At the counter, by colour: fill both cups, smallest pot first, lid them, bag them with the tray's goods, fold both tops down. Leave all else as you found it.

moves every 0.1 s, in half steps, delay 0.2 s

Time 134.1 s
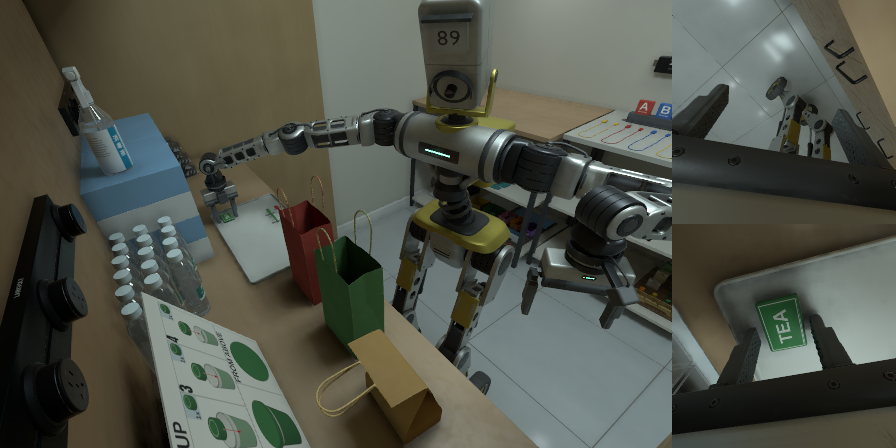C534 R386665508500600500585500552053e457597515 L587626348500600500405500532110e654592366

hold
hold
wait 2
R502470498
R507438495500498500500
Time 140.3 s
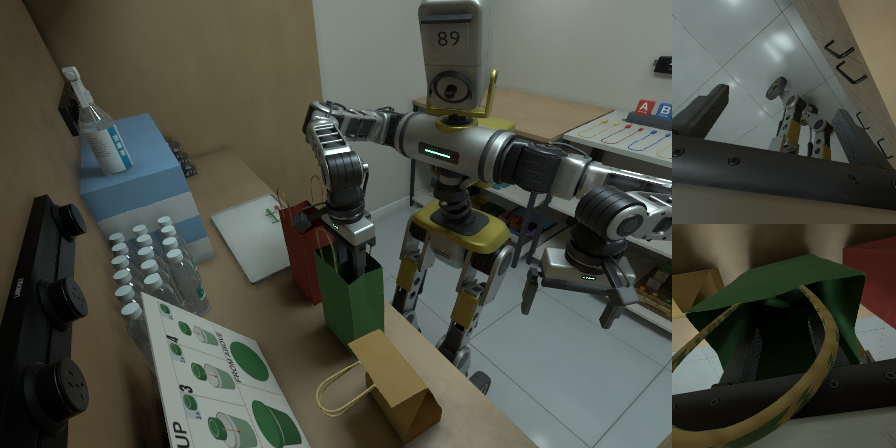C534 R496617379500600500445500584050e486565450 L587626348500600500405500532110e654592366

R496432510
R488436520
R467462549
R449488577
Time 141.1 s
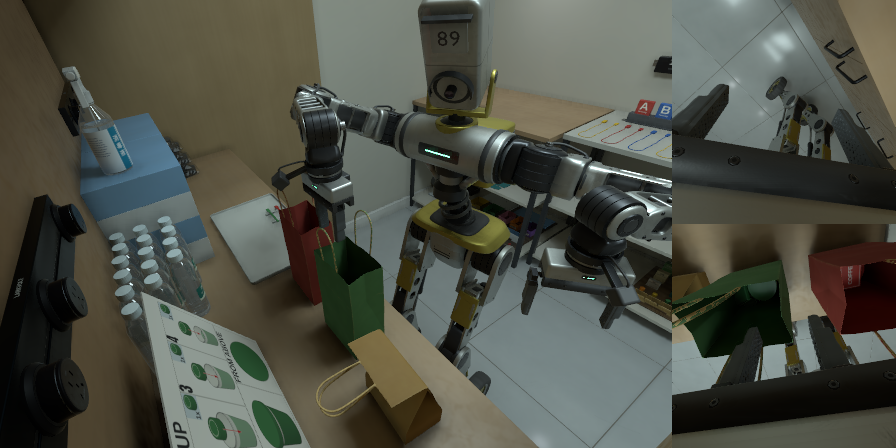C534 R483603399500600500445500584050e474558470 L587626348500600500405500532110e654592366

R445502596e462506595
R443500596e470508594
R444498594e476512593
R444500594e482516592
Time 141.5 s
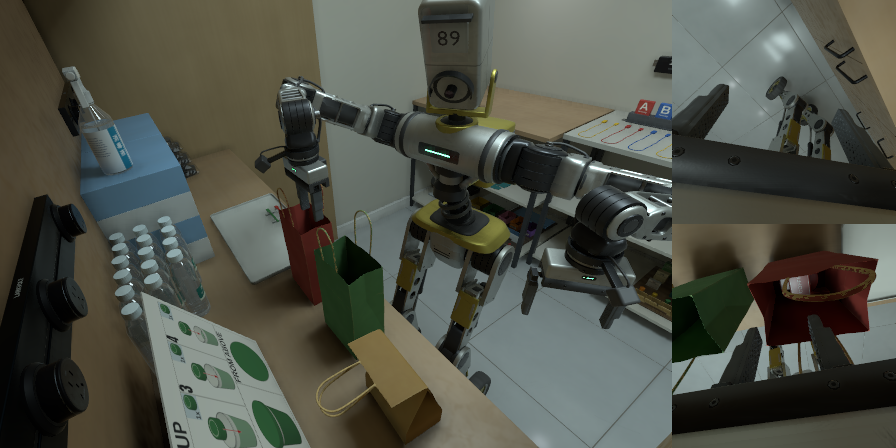C534 R472604419500600500445500584050e465558491 L587626348500600500405500532110e654592366

R444502594e489518589
R446504592
R453510583500504500500
R459518574500512500496
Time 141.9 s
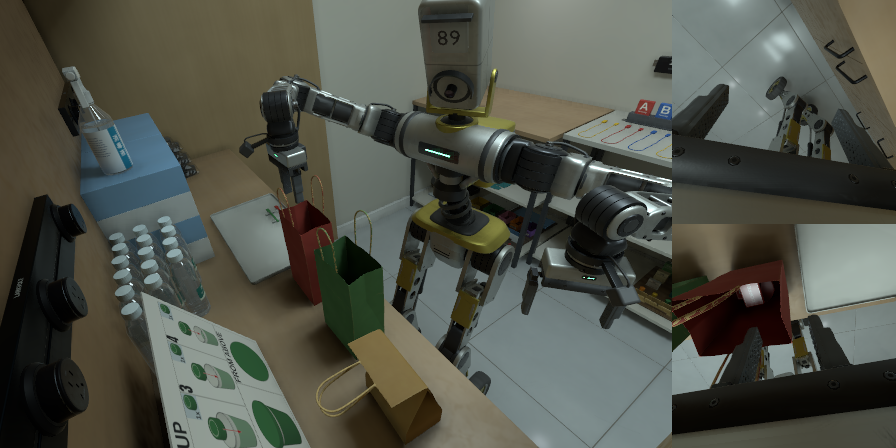C534 R461604437500600500445500584050e462562510 L587626348500600500405500532110e654592366

R467524561502524500500
R473528554502534500492
R475532551502538500500
R478534549500538500497
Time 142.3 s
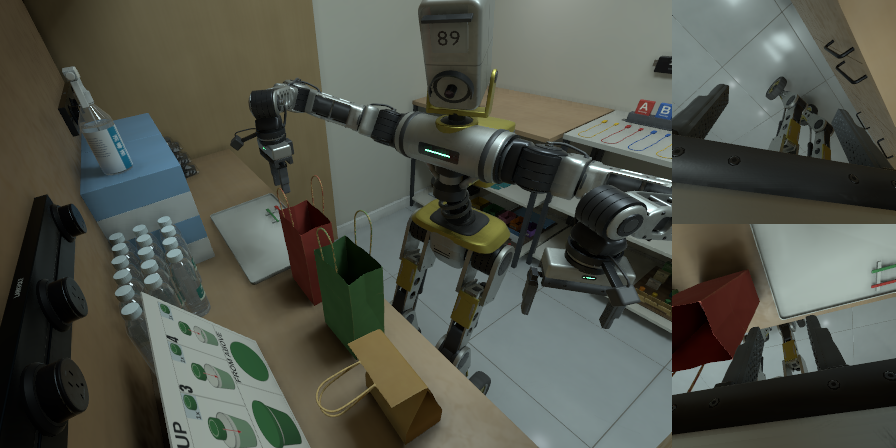C534 R453608452500600500456500590042e462568523 L587626348500600500405500532110e654592366

R478536547500538500500
R478538547500538500496
R478538549500538500500e513522543
R478538549500538500497e515520541
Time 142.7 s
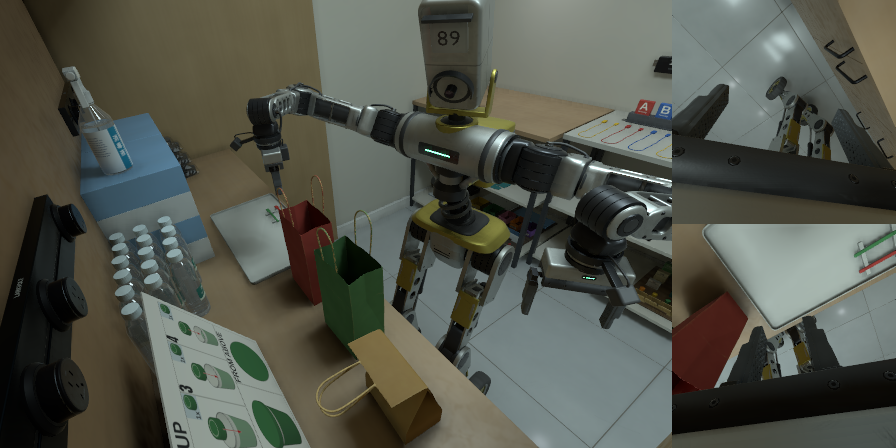C534 R447616464500600500487500599035e464574533 L587626348500600500405500532110e654592366

R478538549500538500500
R478538547500538500497
R478538549500538500500
R480538549500540500496
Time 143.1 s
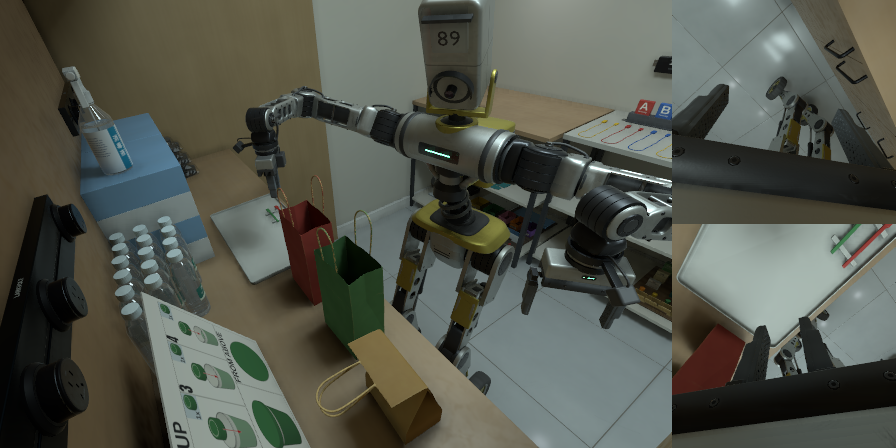C534 R443624473500600500512500599029e467579541 L587626348500600500405500532110e654592366

R480538549500540500500
R478538547502538500500
R478538549502538500500
R478538549500538500500
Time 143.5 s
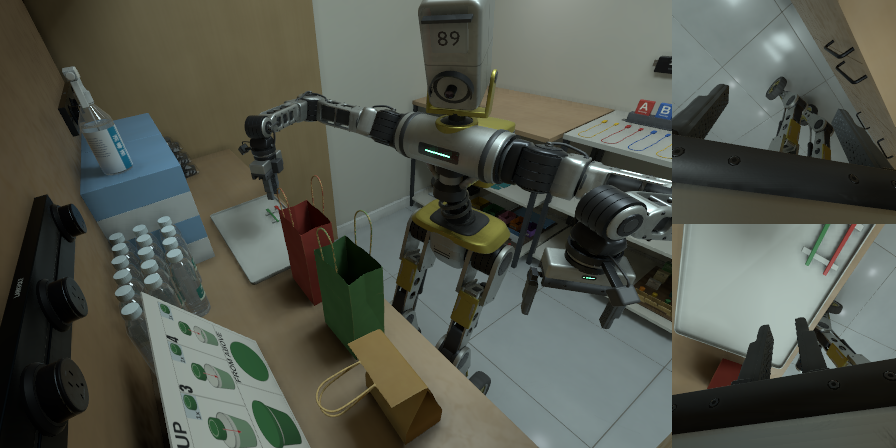C534 R438632483500600500540500592025e471585548 L587626348500600500405500532110e654592366

R478538549500538500500
R478538549500538500500
R478538547500538500500
R478538547500538500500
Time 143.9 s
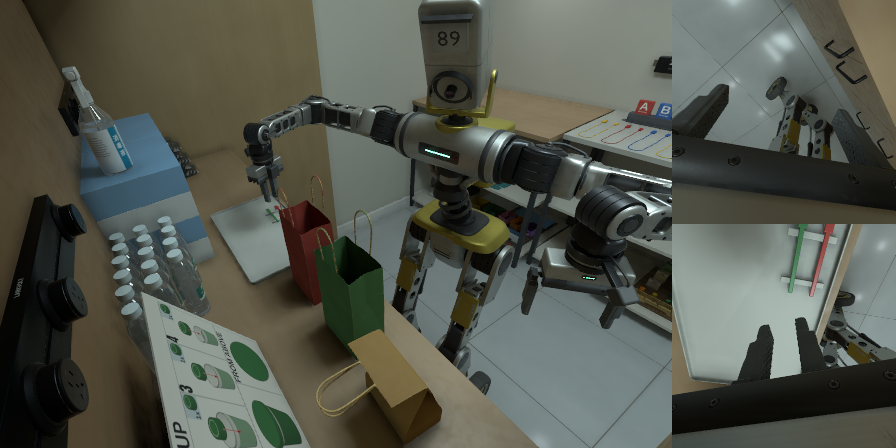C534 R433640494500600500564500577025e475589554 L587626348500600500405500532110e654592366

R480536545500536500500
R483530540500530500500
R490516523500518500500
hold
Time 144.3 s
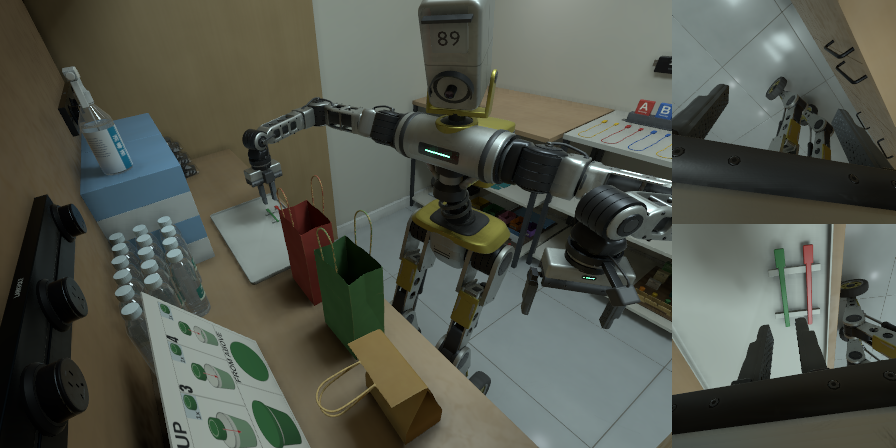C534 R429648504500600500582500557025e478592557 L587626348500600500405500532110e654592366

R500500500
R500500500
R500504500
R500522498
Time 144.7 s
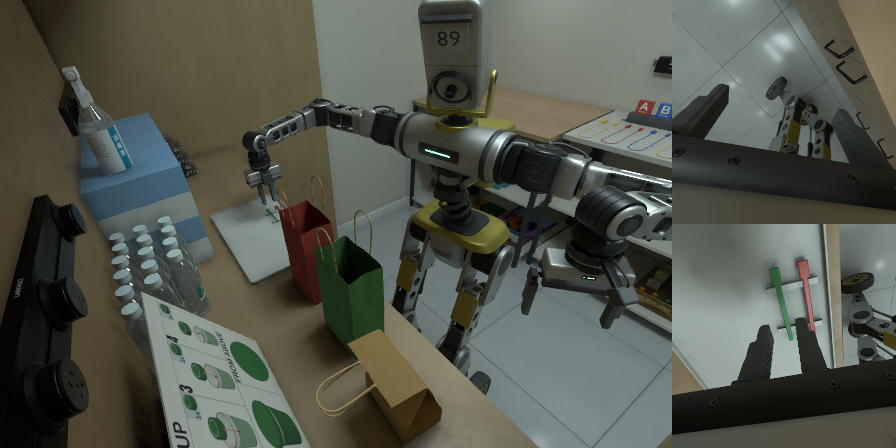C534 R428649505500600500585500552025e478592557 L587626348500600500405500532110e654592366

R500540498502500502500
R500550500
R500552500
R498548500
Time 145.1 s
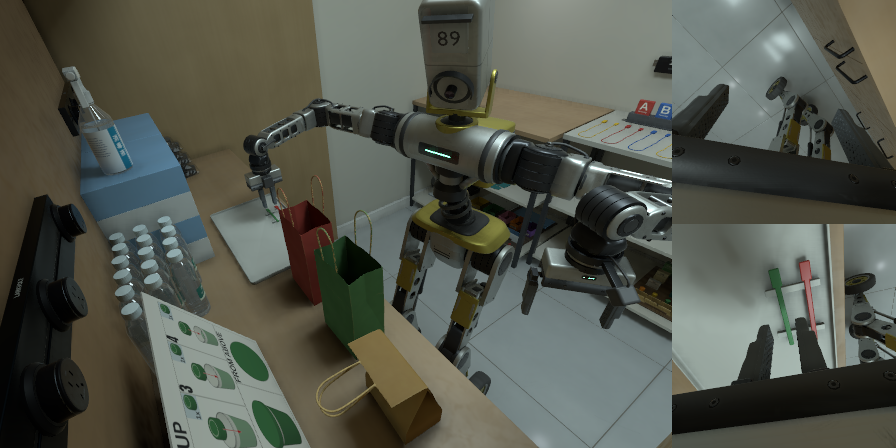C534 R428656505500600500585500553025e478593557 L587626348500600500405500532110e654592366

R498542500
R500524500
hold
hold
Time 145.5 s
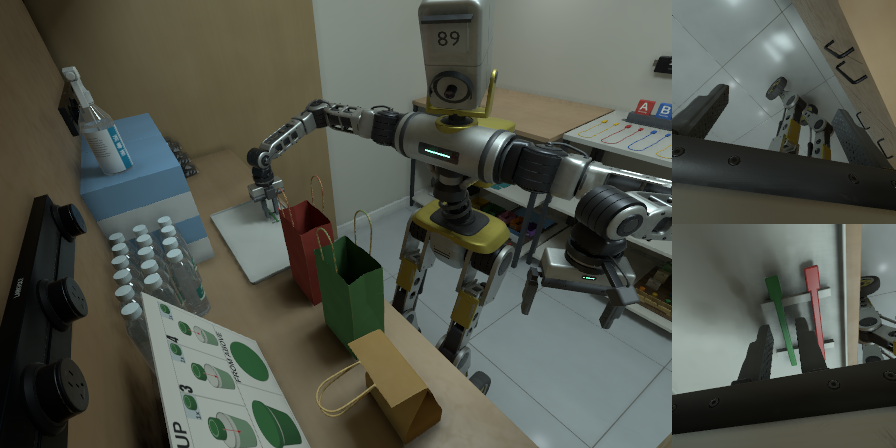C534 R428665505500600500585500553025e477593556 L587626348500600500405500532110e654592366

R500500500500500500475
hold
hold
hold
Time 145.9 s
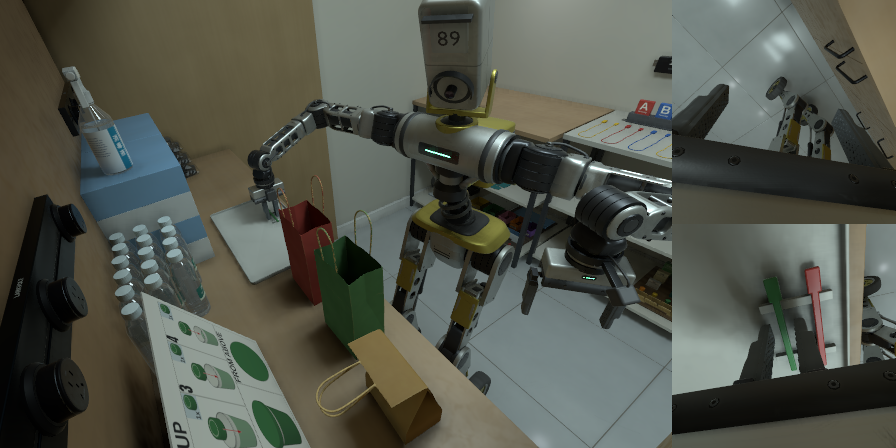C534 R428665505499600500585500553006e477593556 L587626348500600500405500532110e654592366

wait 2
R500468498
R503434492
R513414472
R522414451
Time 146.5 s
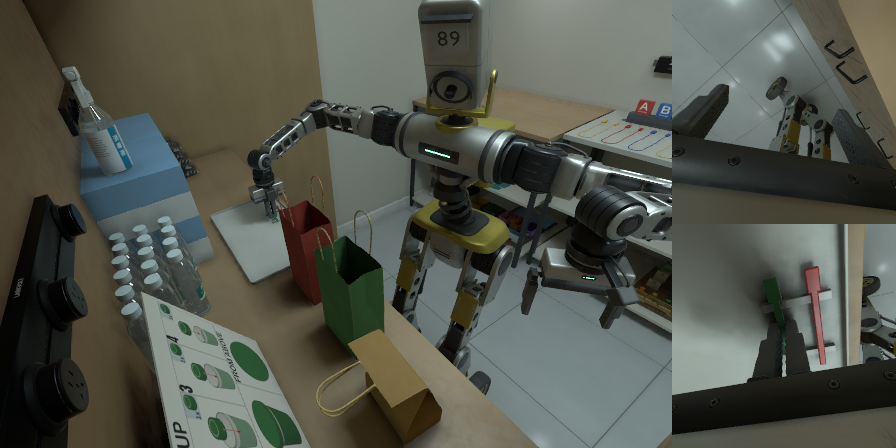C534 R428658505499600500585501553006e477592557 L587626348500600500405500532110e654592366

R527420434500498500500
R533428424e471468467 Le500502500
R536432419
R536432419
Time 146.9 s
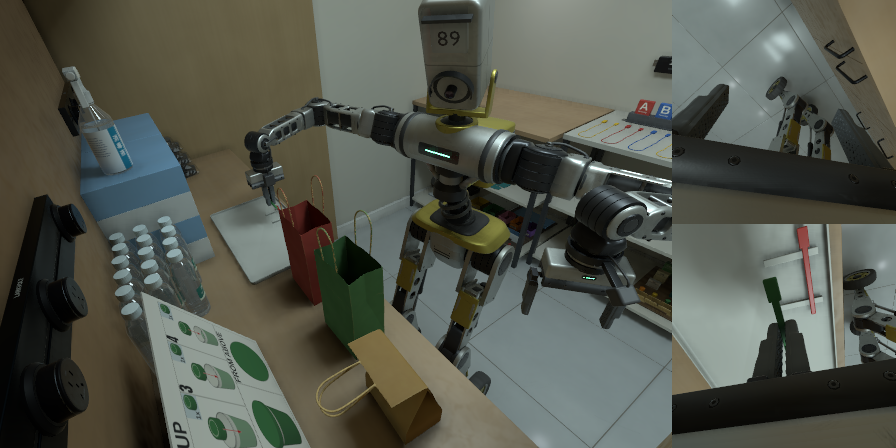C534 R433643494499600500585501553006e474589552 L587626348500600500405500532110e654592366

R536436419500498498500
R534434419
R534434419e474448437
R536434419
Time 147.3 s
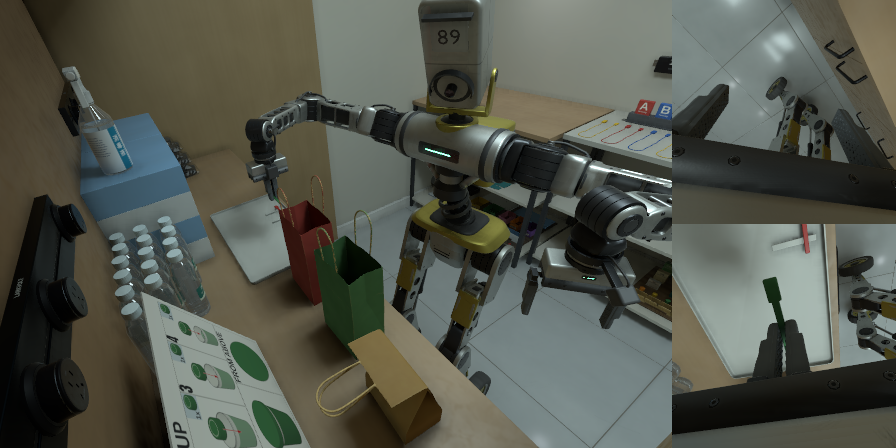C534 R441628476499600500584500554006e467580541 L587626348500600500405500532110e654592366

R536432419500498500500
R536434419
R539440415
R541450412
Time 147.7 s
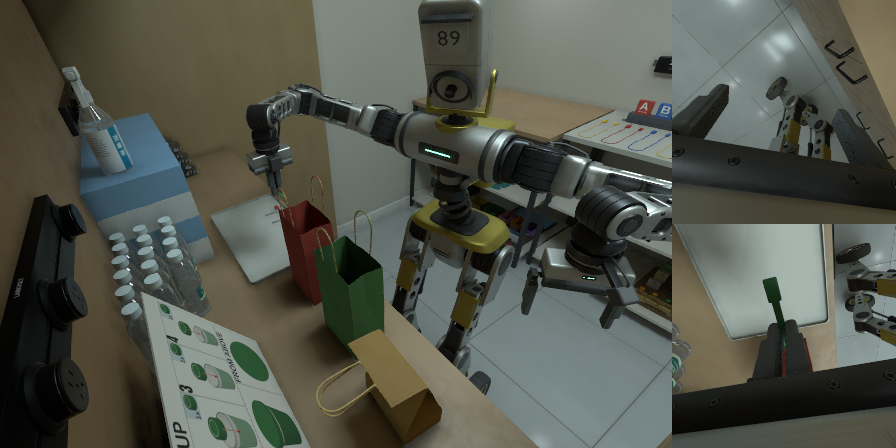C534 R449612457500600501584500555006e463569527 L587626348500600500405500532110e654592366

R548464409
R552480407e504464416
R554492406498498500500e508470414
R555498404e513476411
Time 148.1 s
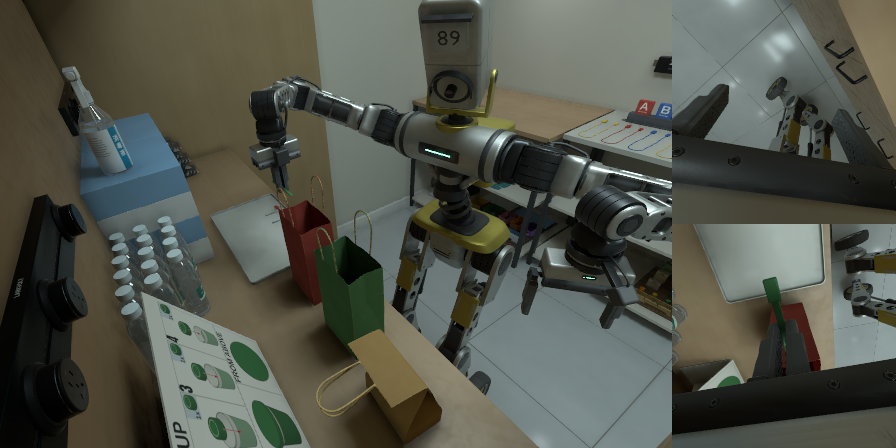C534 R458604440500600501584500555006e463561508 L587626348500600500405500532110e654592366

R557500404
R557500404
R556500406
R554502406
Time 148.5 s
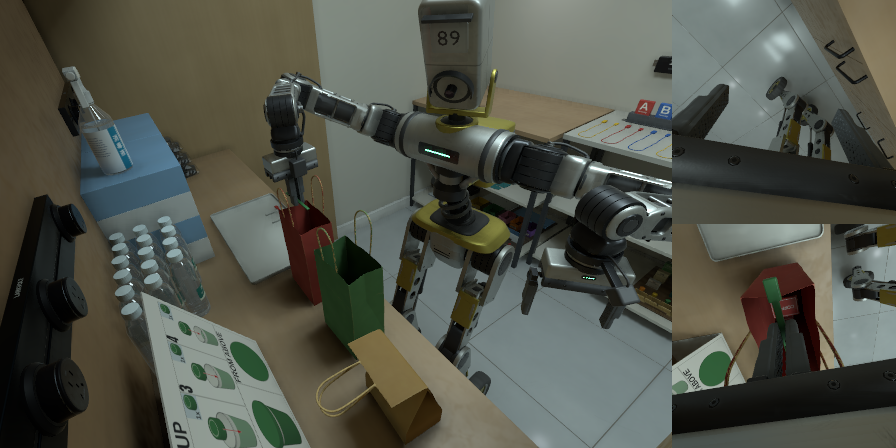C534 R470604420500600500583500555006e466557489 L587626348500600500405500532110e654592366

R555502404
R555500402
R557500404
R556502408
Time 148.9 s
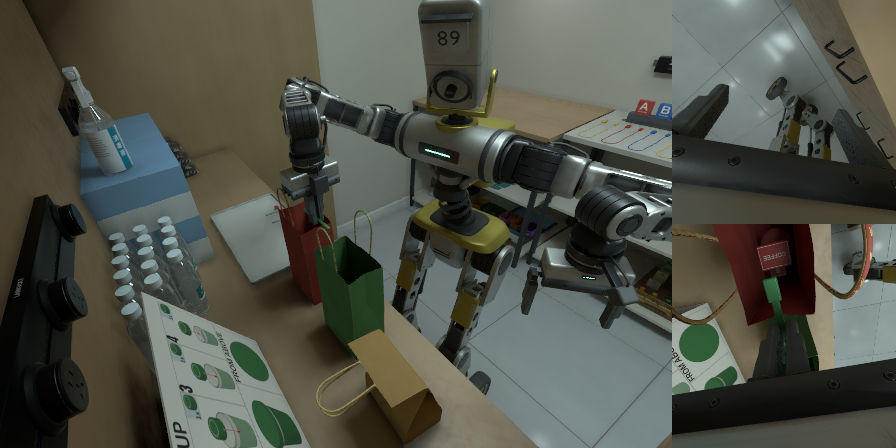C534 R484604397500600500583500555006e475557468 L587626348500600500405500532110e654592366

R550500421
R541500438
R522500465
hold
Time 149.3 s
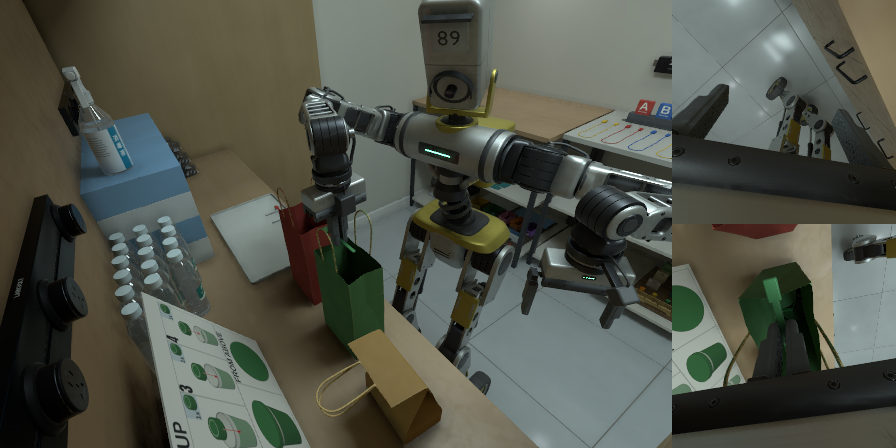C534 R494604381500600500583500555006e489560451 L587626348500600500405500532110e654592366

hold
hold
R496506497500502500500
R494510497500502500511
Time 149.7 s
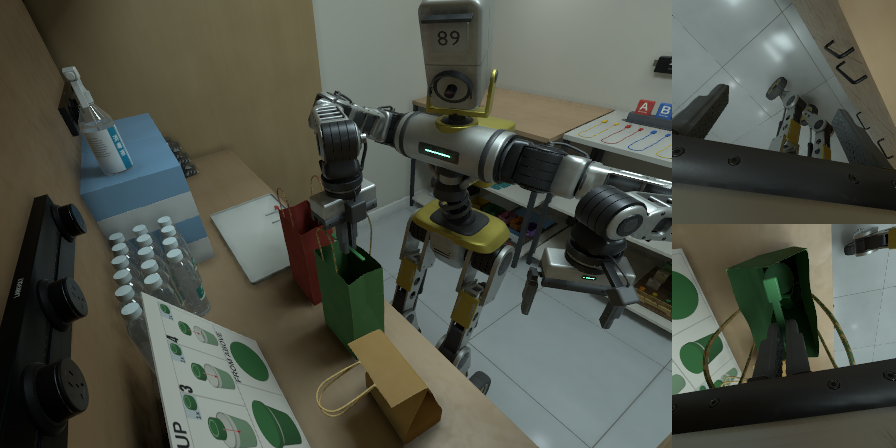C534 R495604378500600500583500555006e490560450 L587626348500600500405500532110e654592366

R494510499
R498504500
hold
hold
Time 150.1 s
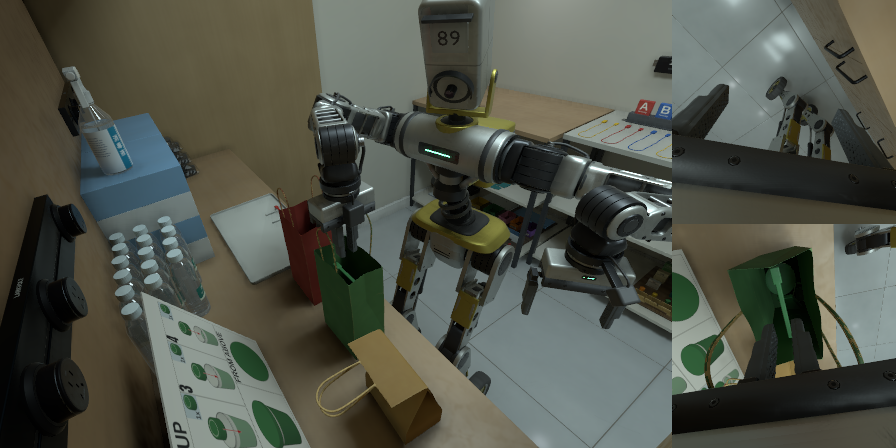C534 R495606378500600500584500555017e490561449 L587626348500600500405500532110e654592366

hold
R485496530
R467492561
R453488585
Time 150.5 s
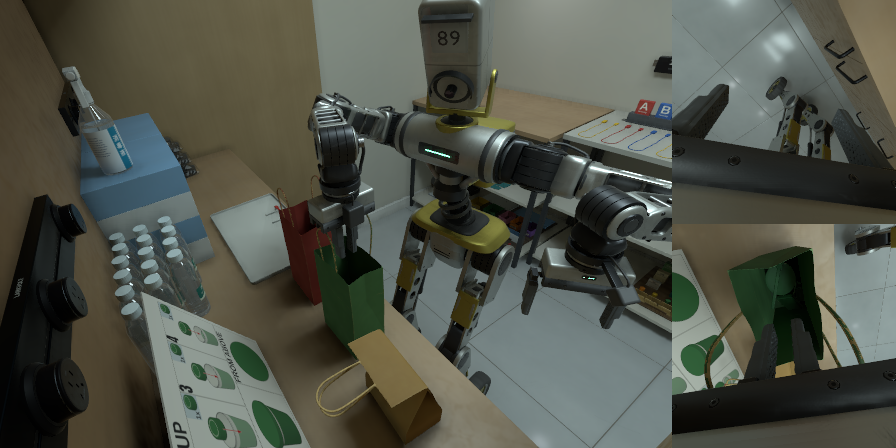C534 R495606378500600500584500555017e488560451 L587626348500600500405500532110e654593366

R450488595
R449492599
R447496599
R445500598
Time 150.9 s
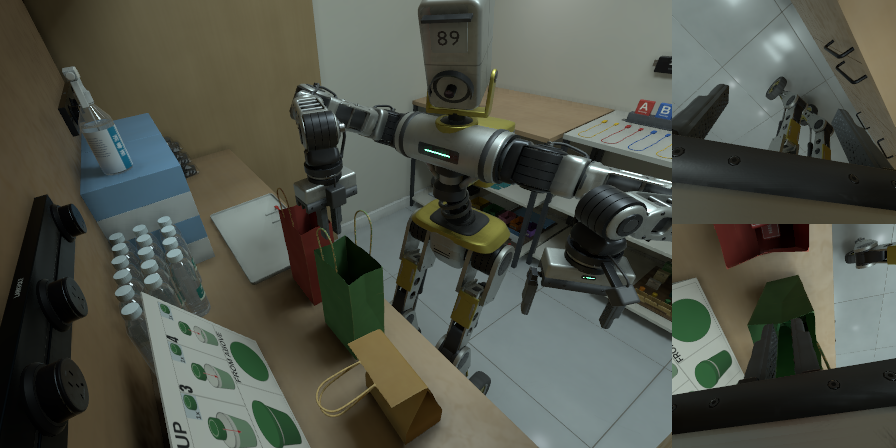C534 R485604396500600499584501555017e473557471 L587626348500600500405500532110e654593366

R445500598e465500598
R443500598
R443498598
R443500598
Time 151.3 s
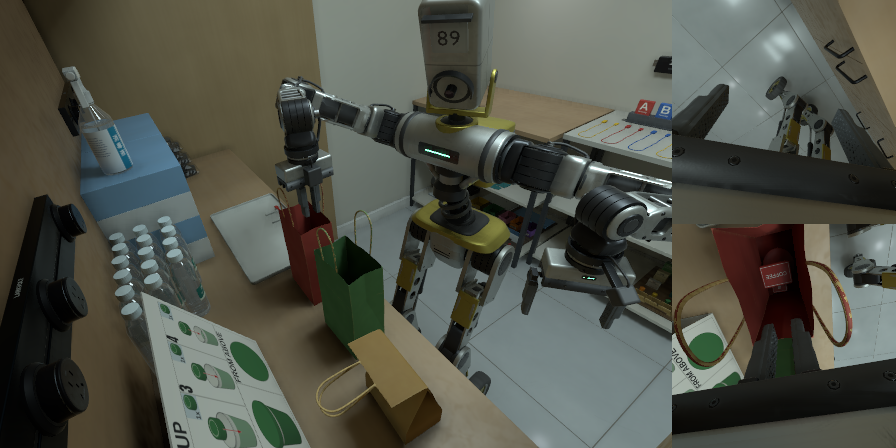C534 R473603417500600499584501555017e465558492 L587626348500600500405500532110e654592366

R443502596
R447508597
R449516597502502500503e501526589
R455532596e505532588
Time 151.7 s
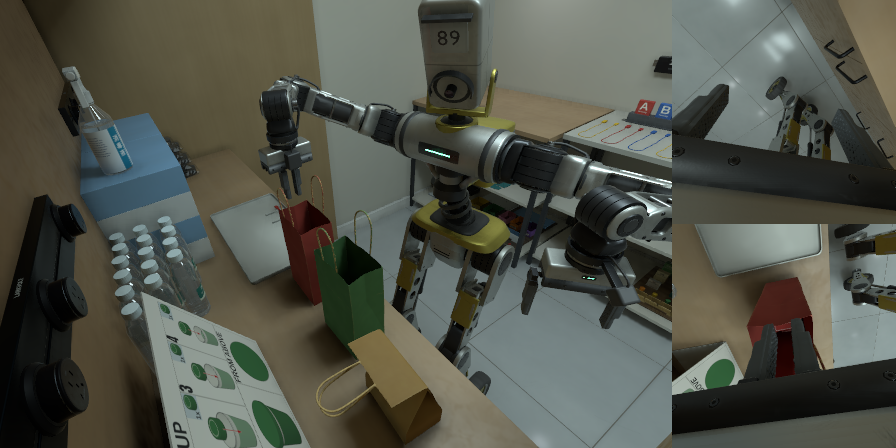C534 R461604438500600499584501555017e462563512 L587626348500600500405500532110e654592366

R462544593e508542585
R469556590e512548583
R473562589500500500503
R475564587
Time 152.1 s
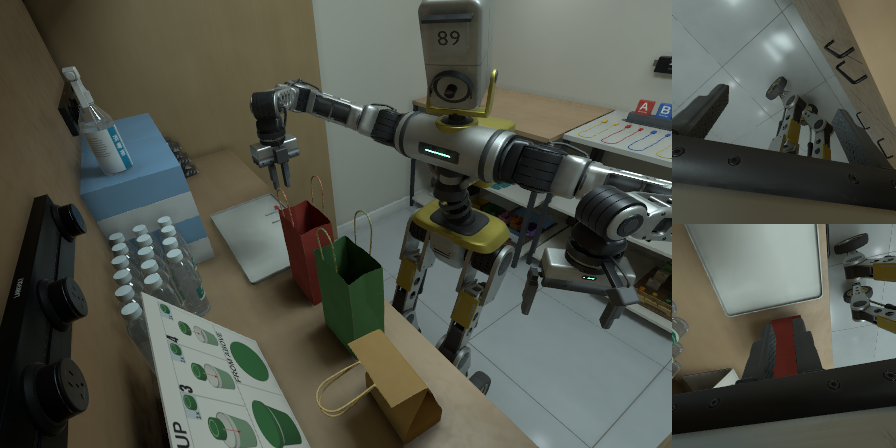C534 R451611458500600500584500554020e464572531 L587626348500600500405500532110e654592366

R475564587502502500500
R473562587
R473562587
R473562589
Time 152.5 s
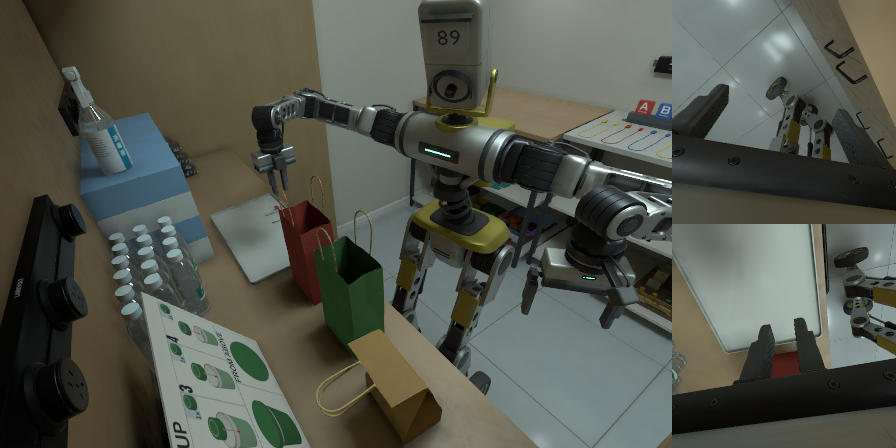C534 R446625477500600500585500553023e470583546 L587626348500600500405500532110e654592366

R475564589500502500503
R473564587
R474562585
R478550571
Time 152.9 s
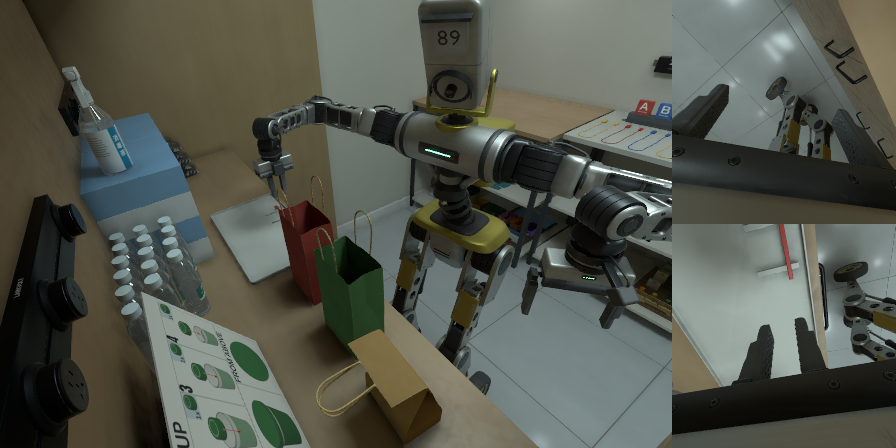C534 R440638496500600500585500553026e479592558 L587626348500600500405500532110e654592366

R485538552e527522519
R491520529
hold
R500500500
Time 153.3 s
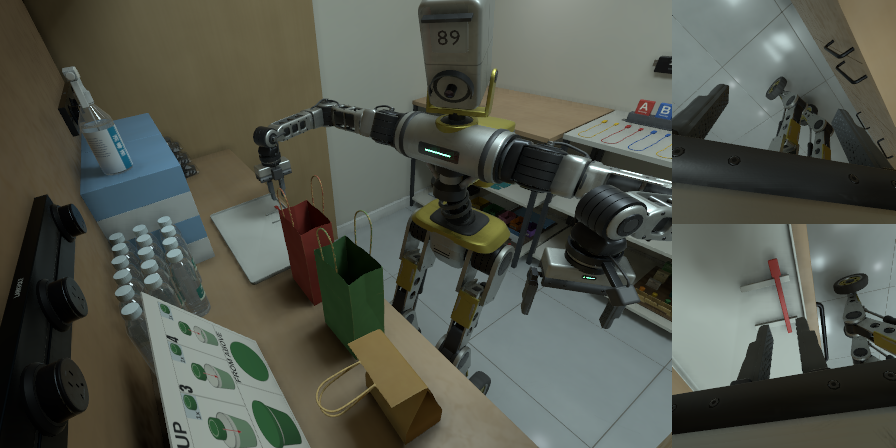C534 R436649510500600500585500553026e485596563 L587626348500600500405500532110e654593366

hold
hold
hold
R498522498500502500500
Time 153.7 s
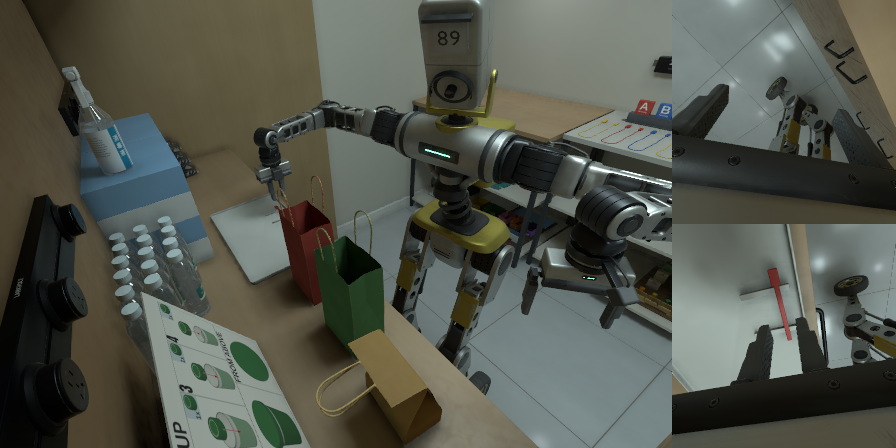C534 R436649510500600500585500553026e485596563 L587626348500600500405500532110e654592366

R498544498
R498554500500502498500
R498554500
R498550498
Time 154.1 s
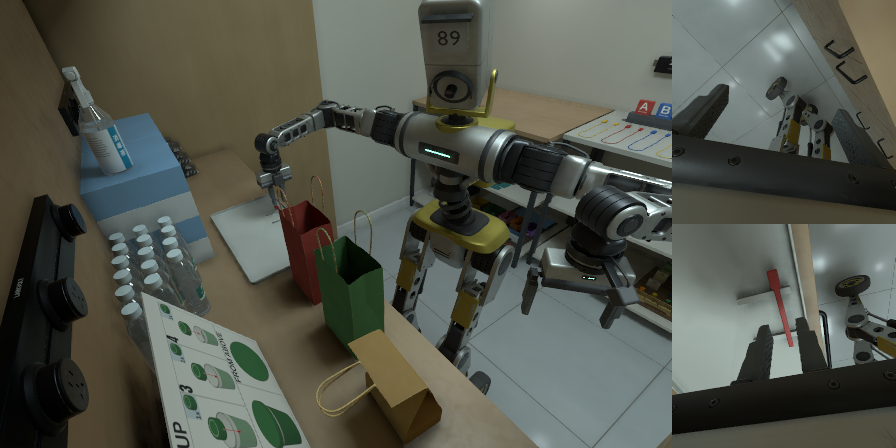C534 R435656510500600500586500552026e484596562 L587626348500600500405500532110e654592366

R498542500
R500524500
R502510500
hold
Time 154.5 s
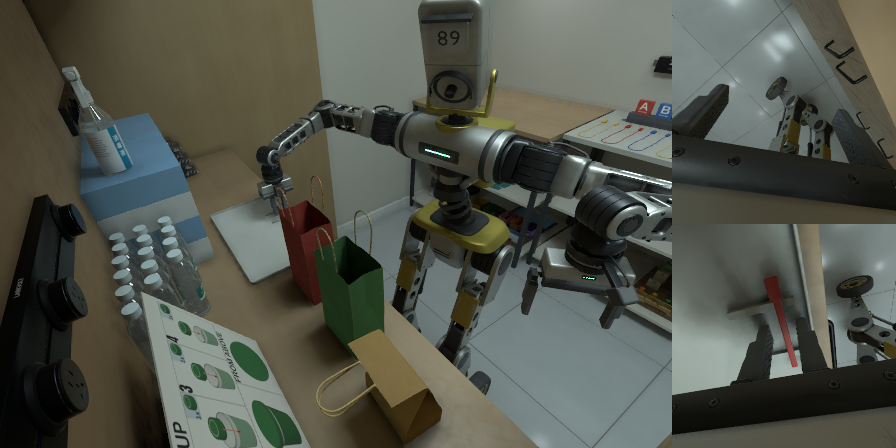C534 R435665510501600500586499551026e483595561 L587626348500600500405500532110e654592366

R500500500500500500474
hold
hold
hold
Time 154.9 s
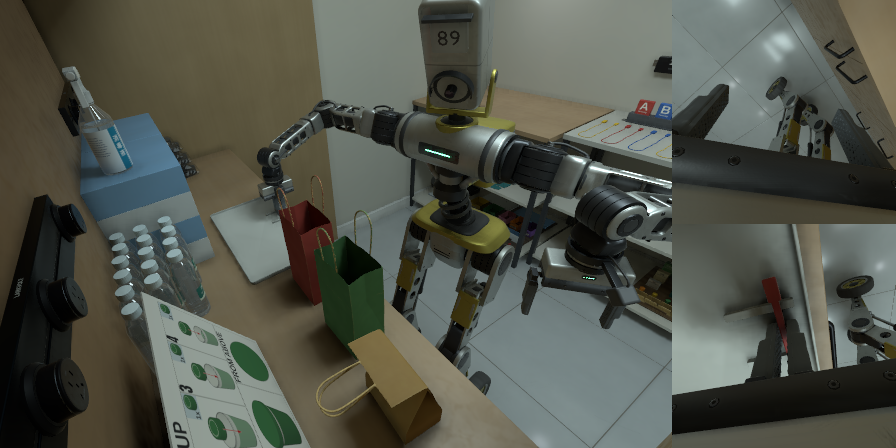C534 R435665510501600500586499551006e483595561 L587626348500600500405500532110e654592366

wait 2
R500468498
R501438494
R506420477
R511418457
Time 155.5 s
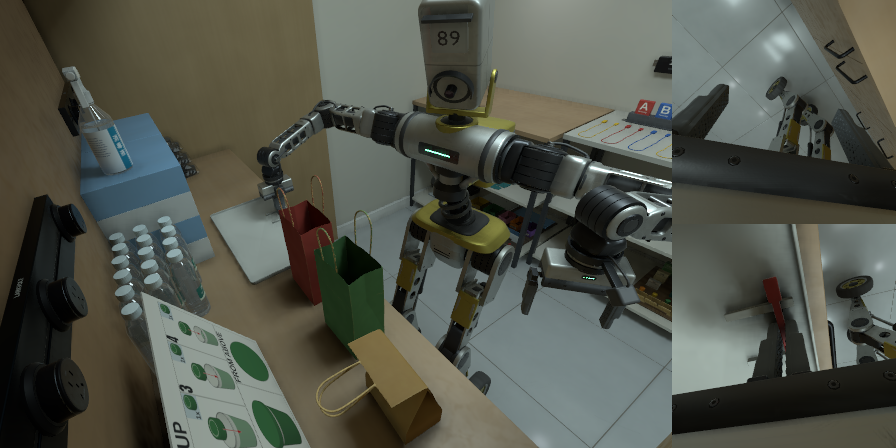C534 R435660509500600500586500552006e484595562 L587626348500600500405500532110e654592366

R517424436500500500500
R521434424
R523438421
R523438421
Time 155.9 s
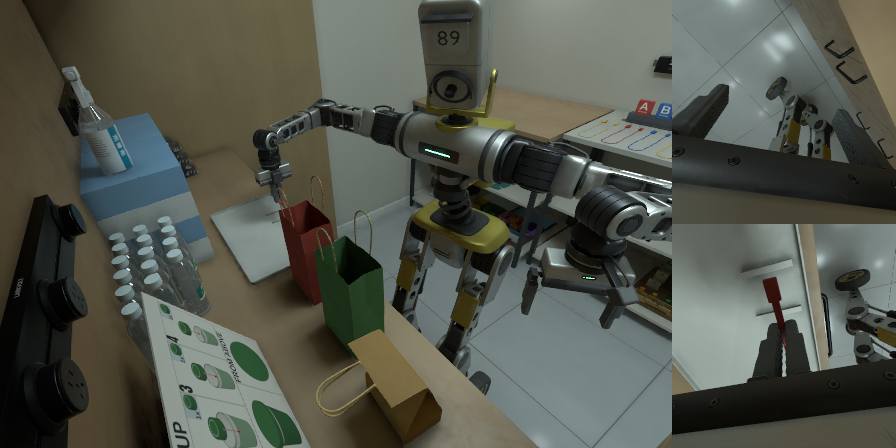C534 R438644499500600500586500551006e478592557 L587626348500600500405500532110e654592366

R522438419e460460449
R522440419e463452445
R522438420
R522438420
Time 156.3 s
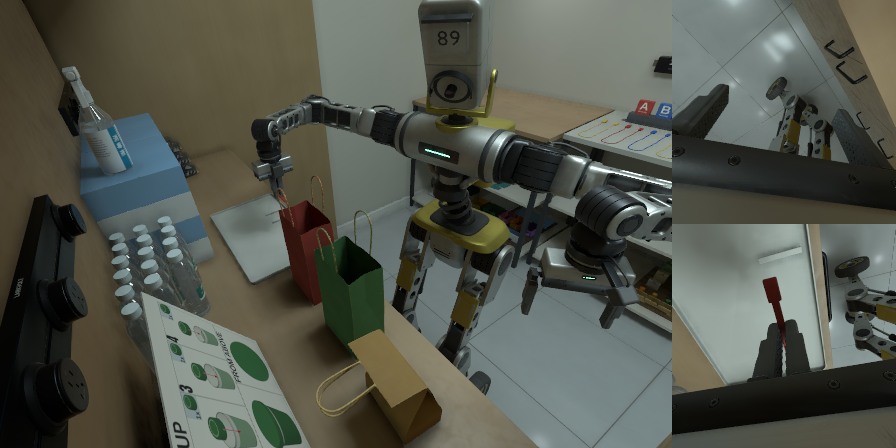C534 R444629480500600500586500551006e470583546 L587626348500600500405500532110e654592366

R522438420
R522440420
R524440419
R526442419e489450423
